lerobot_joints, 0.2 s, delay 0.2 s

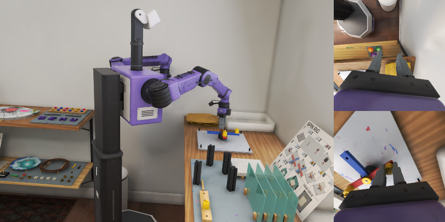R joints 108 -16 17 48 6 -76 103, 610 -43 72, -4 -7 -100, 80 59 -7, 22. L joints 152 84 40 125 -38 -120 34, 388 346 230, 0 0 -100, 71 70 0, 40. Torso joints 744. Base. Camera -494 -1383 666, 45 85 -29, 89 -45 5
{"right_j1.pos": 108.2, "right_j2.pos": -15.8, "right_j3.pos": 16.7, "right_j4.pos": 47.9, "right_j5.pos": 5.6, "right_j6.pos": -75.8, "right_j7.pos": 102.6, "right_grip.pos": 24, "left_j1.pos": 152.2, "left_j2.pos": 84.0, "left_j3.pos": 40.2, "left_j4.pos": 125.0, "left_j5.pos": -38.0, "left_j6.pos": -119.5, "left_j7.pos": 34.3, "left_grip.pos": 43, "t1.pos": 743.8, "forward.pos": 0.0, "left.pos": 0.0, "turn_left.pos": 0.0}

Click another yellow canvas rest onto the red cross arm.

{"right_j1.pos": 113.5, "right_j2.pos": -13.2, "right_j3.pos": 18.0, "right_j4.pos": 56.6, "right_j5.pos": 4.5, "right_j6.pos": -67.5, "right_j7.pos": 98.7, "right_grip.pos": 0, "left_j1.pos": 152.3, "left_j2.pos": 84.0, "left_j3.pos": 40.3, "left_j4.pos": 125.0, "left_j5.pos": -37.9, "left_j6.pos": -119.6, "left_j7.pos": 34.4, "left_grip.pos": 43, "t1.pos": 743.7, "forward.pos": 0.0, "left.pos": 0.0, "turn_left.pos": 0.0}
